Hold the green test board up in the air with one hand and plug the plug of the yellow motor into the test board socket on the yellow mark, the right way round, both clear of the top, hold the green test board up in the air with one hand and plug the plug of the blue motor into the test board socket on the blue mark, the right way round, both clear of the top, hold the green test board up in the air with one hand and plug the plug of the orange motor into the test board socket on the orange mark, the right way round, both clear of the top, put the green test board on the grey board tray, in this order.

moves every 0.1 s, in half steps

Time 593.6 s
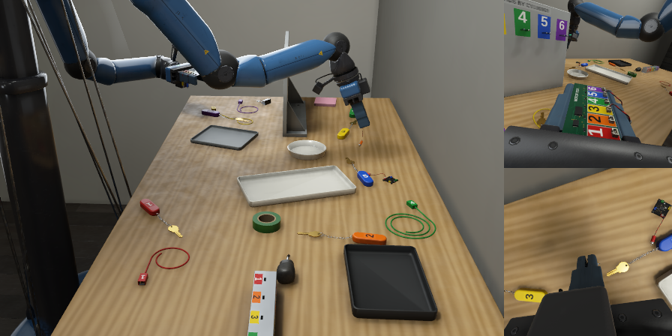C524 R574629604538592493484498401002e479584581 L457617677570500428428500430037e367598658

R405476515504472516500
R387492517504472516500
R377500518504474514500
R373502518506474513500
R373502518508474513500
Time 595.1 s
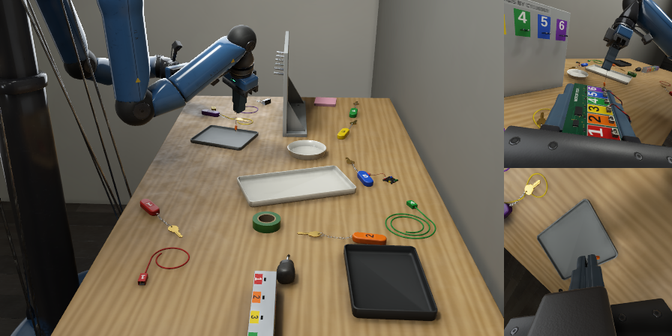C524 R488623623491591540572533439002e428601563 L457617677570500429429500430037e367598658

R464476556541436506500
R464474554545438503500
R466472554548442501500
R466472554550446496500
R466472552554448494500
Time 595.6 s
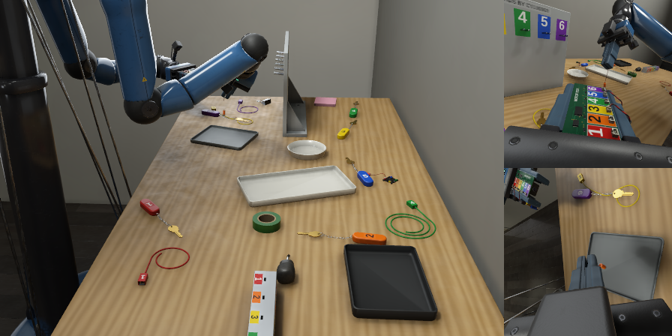C524 R478616638462568562589546505002e433601566 L457617677570500429429500430037e367598658

R466472552557452492500
R468470552561456491500
R467470550561460489500
R465470550561468489500
R459472549559472489500
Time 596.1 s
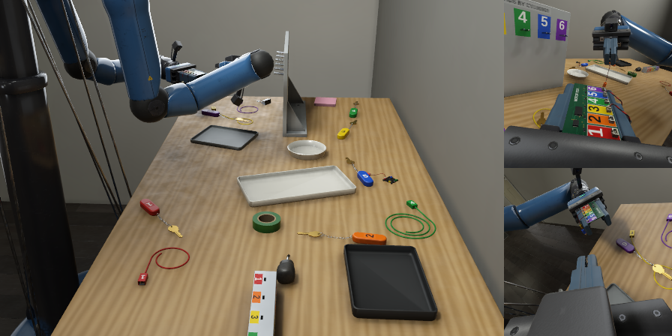C524 R468608652440533573579518558002e436601568 L457617677570500429429500430037e367598658

R449478548547480491500
R437486549536486494500
R423494549522492498500
R413498552510498499500
R419502553
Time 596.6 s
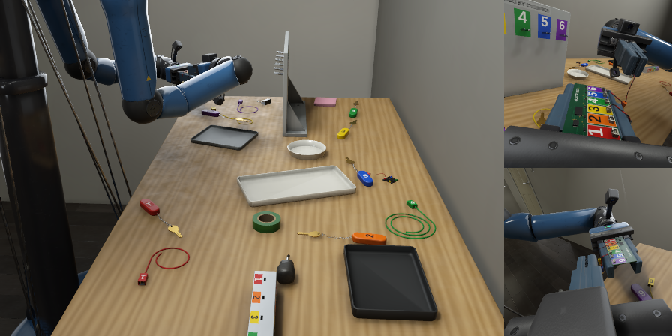C524 R448605666433517573574500568002e432601566 L457617677570500428428500430037e367598658

R434504554
R454504555
R474504555
R496506551
R509506545
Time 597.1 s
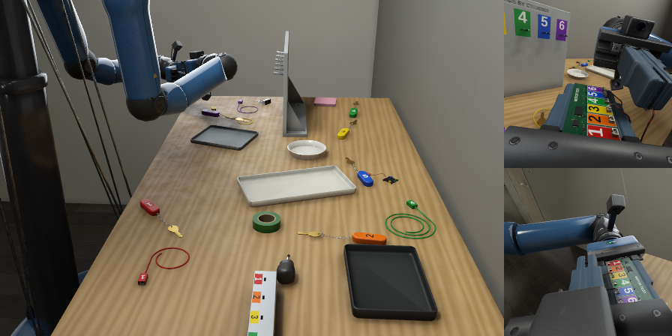C524 R440607680434517573574500567002e433601570 L457617677570500429429500430037e367598658

R512504535
R513502525
R510502515
R507500509
R504500504
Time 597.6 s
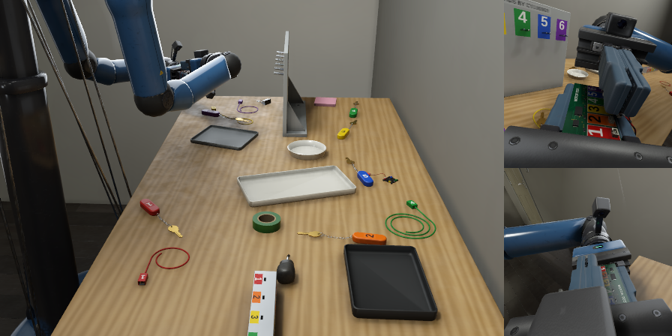C524 R442607686434518573574500567002e437600576 L457617677570500429429500430037e367598658

hold
hold
hold
hold
hold
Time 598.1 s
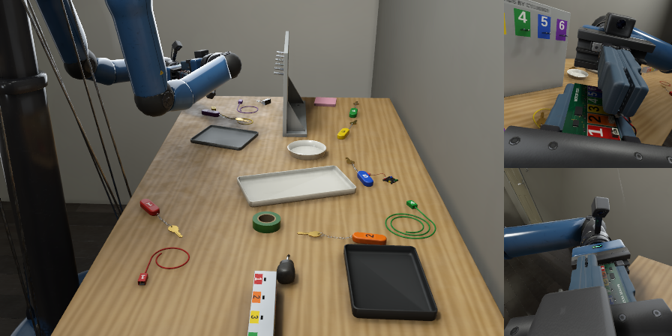C524 R442607686434518573574500567002e437600576 L457617677570500429429500430037e367598658

hold
hold
R502502500
R504506502
R502506502
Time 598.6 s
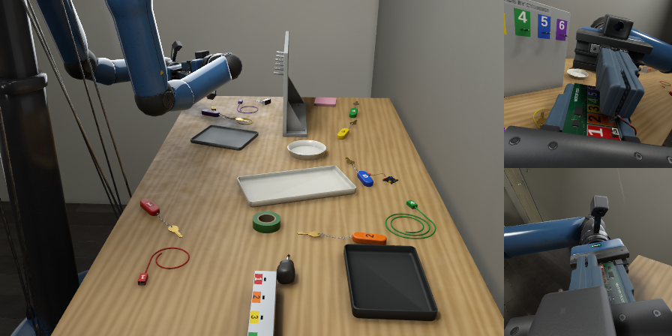C524 R443608686434517573574500567002e437600577 L457617677570500428428500430037e367598658

R502506502
R500506500
hold
hold
R498504502
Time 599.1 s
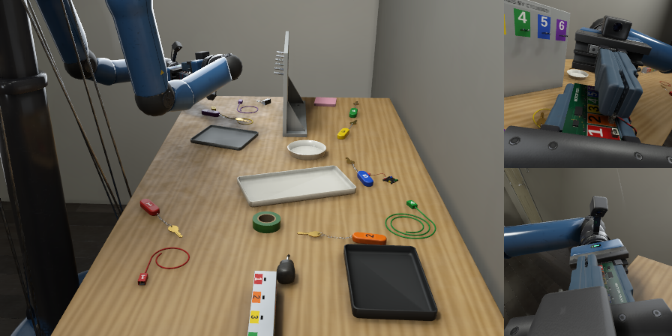C524 R443608686434517573574500567002e437600577 L457617677570500428428500430037e368598658

R498506502
R498506502
hold
hold
hold
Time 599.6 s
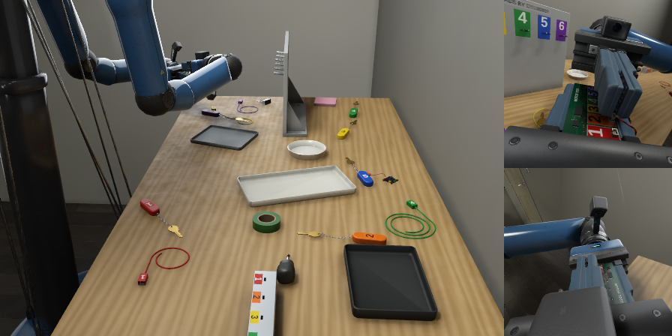C524 R443608686434517573574500567002e438600577 L457617677570499428428500430037e368598658

hold
hold
R502504500
R502502502
R502502502
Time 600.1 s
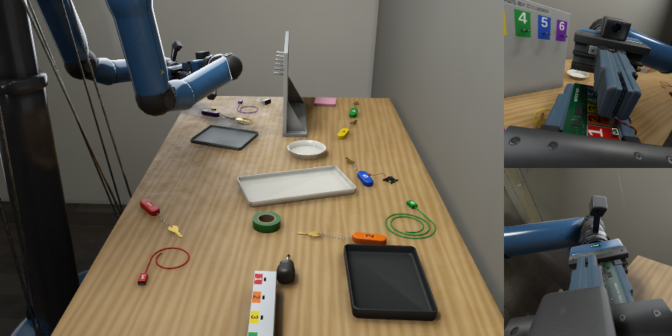C524 R443608686434517573574500567002e438600577 L457617677570500428428500430037e368598658

hold
R500502500
hold
R498502500
hold
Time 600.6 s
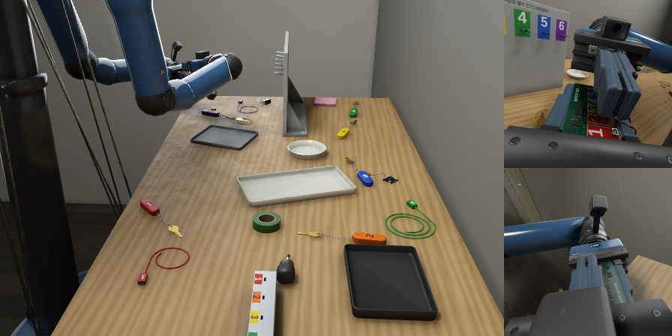C524 R443608686434517573574500567002e438600577 L457617677570500428428500430037e368598658

R498502502
R498502502
hold
hold
hold
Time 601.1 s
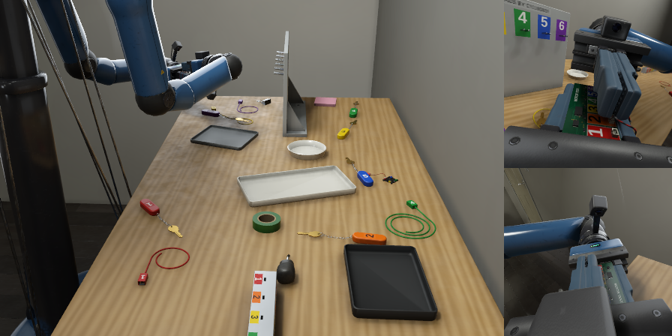C524 R443608686434517573574500567002e438600577 L457617677570500428428500430037e368598658

hold
hold
R502502498500500500509
R503502494
R504502496
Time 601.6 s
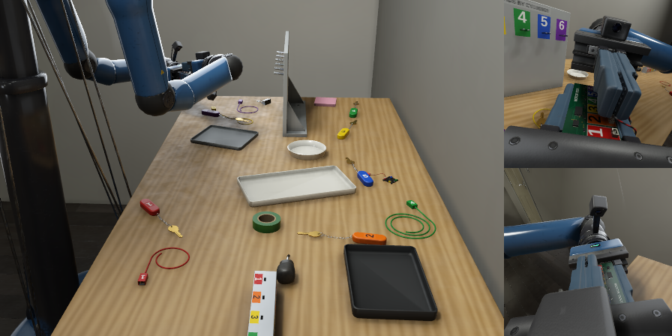C524 R443608686434517573574500567002e438600577 L457617677570500429429500430037e367598658

R504502498498500498500
R502500498
R502500498500500500509
R500500498500500500500
hold
